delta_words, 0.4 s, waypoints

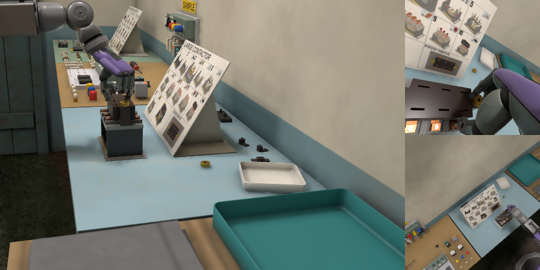R -208 321 1160, -7 100 1, 98 7 -19, 20, tips 15 18 121, 17 71 123, 6 36 86, -9 31 79, -18 32 70. Base. Camera 479, 2 34 94, 100 -5 0

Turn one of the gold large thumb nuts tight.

R near 25 tipaway 0 open 5t500500500i498510500m500500500r500500500l500500499 B500500500
